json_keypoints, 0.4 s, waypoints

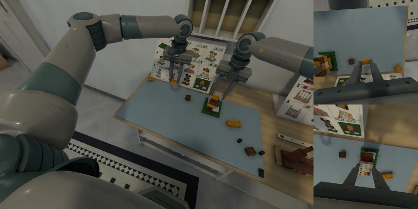R 687 -45 116, -6 9 -99, 0 -100 -9, 47. L 668 188 143, -1 0 -100, -9 100 0, 30. Camera 127 34 577, 59 29 -75, 43 -90 0
{"right": {"points": [694.9, -55.8, 235.0, 687.2, -11.4, 118.8, 687.5, -77.9, 112.6]}, "left": {"points": [668.7, 187.5, 263.3, 665.6, 213.1, 143.5, 670.0, 162.9, 143.2]}}

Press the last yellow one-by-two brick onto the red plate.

{"right": {"points": [694.9, -48.1, 225.3, 687.2, -12.7, 107.2, 687.4, -71.0, 104.1]}, "left": {"points": [668.6, 187.4, 263.5, 666.8, 197.8, 143.5, 668.5, 177.9, 143.4]}}
